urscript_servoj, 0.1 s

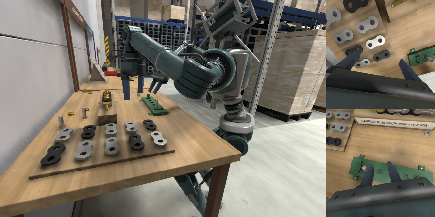R joints 114 6 -111 105 -92 35 35, 396 155 105, 21 57 -80, 94 -34 1, 38. L joints 105 96 -81 117 -79 112 34, 301 447 163, 0 -1 -100, 20 -98 1, 110. Torso joints 330. Base. Camera -65 911 307, 43 -84 -33, -88 -46 4
servoj([1.9974, 0.1074, -1.9307, 1.8363, -1.6082, 0.6048, 0.6100]) # right
rq_move(167) # right
servoj([1.8322, 1.6706, -1.4123, 2.0380, -1.3854, 1.9500, 0.6011]) # left
rq_move(0) # left
set_torso([0.330])
set_base([0.000, 0.000, 0.0000])

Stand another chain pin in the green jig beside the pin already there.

servoj([1.9471, 0.1936, -1.9173, 1.7522, -1.4586, 0.6578, 0.3432]) # right
set_base([0.000, 0.000, 0.0002])
